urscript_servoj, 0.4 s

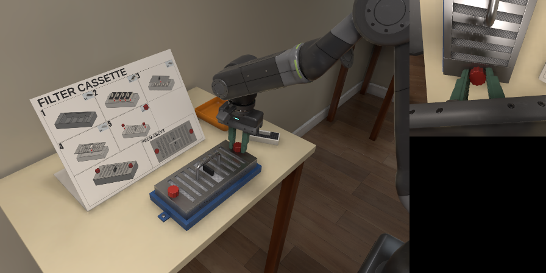R joints -4 37 83 0 60 -98, 569 -33 921, 0 0 -100, 98 20 0, 26. Torso joints 414. Base. Camera 155 560 1496, 54 -59 -60, -74 -67 0
servoj([-0.0628, 0.6426, 1.4493, 0.0025, 1.0481, -1.7090])
rq_move(195)
set_torso([0.414])
set_base([0.000, 0.000, 0.0000])

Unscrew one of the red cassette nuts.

servoj([-0.0615, 0.6441, 1.4483, 0.0031, 1.0496, -2.2316])
rq_move(160)
set_base([0.000, 0.000, -0.0001])
